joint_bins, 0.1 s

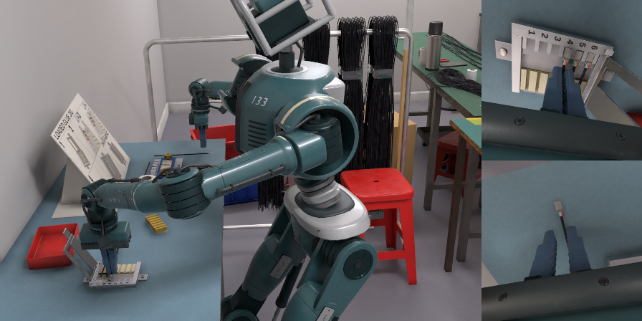R joints 118 134 -113 88 -109 88 155, 88 -680 823, 0 0 -100, 28 96 0, 15. L joints 82 12 -103 72 91 -70 -47, 501 14 811, -3 -8 -100, 96 -30 0, 2. Torso joints 376. Base. Camera 542 1271 1598, -27 -88 -39, -95 31 -4

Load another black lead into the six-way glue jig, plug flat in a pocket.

125 127 128 128 130 126 129 35 128 128 128 128 128 128 128 0 127 128 128 128
